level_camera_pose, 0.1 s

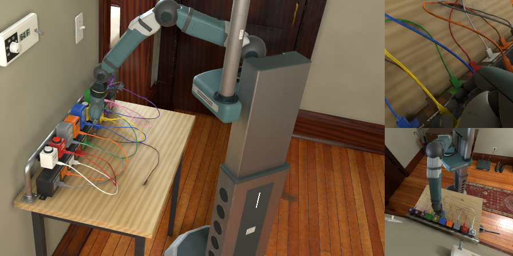R -291 1090 1667, -17 78 60, -12 59 -80, 0, tips 18 35 106, 19 56 108, 7 45 62. Base. Camera 1216, 6 55 83, 99 -11 0
R427772667483578560488559420000t500500500i500500500m500500500 B500500500

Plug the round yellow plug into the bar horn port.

R426772667482578560488559420000t501505498i501495497
